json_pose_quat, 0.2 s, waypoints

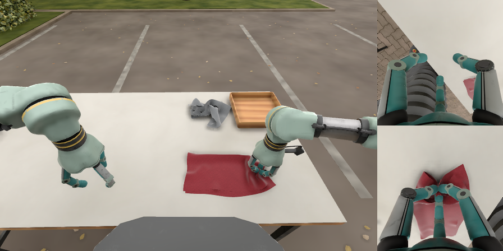R 434 -247 844, 1 0 -100, -87 49 -1, 2, tips 0 -13 144, 8 0 146, -6 0 146. L 349 247 957, 0 0 -100, 100 1 0, 60, tips 0 38 147, 33 -19 146, -33 -19 147. Base. Head 0 45. Camera 107 0 1396, 71 0 -71, 0 -100 0
{"right": {"position": [0.434, -0.247, 0.844], "rotation": [0.003, -0.503, 0.864, -0.003], "gripper": 0.002, "thumb": [0.000, -0.013, 0.144], "index": [0.008, 0.000, 0.146], "middle": [-0.006, 0.000, 0.146]}, "left": {"position": [0.349, 0.247, 0.957], "rotation": [0.000, 0.703, 0.711, -0.001], "gripper": 0.060, "thumb": [0.000, 0.038, 0.147], "index": [0.033, -0.019, 0.146], "middle": [-0.033, -0.019, 0.147]}, "base": [0.000, 0.000, 0.000], "head": [0.002, 0.784]}

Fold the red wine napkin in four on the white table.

{"right": {"position": [0.434, -0.245, 0.868], "rotation": [0.000, -0.507, 0.862, 0.003], "gripper": 0.020, "thumb": [0.000, 0.004, 0.134], "index": [-0.022, -0.013, 0.122], "middle": [0.022, -0.012, 0.123]}, "left": {"position": [0.348, 0.247, 0.957], "rotation": [-0.002, 0.703, 0.711, -0.004], "index": [0.032, -0.018, 0.146]}, "head": [0.003, 0.784]}
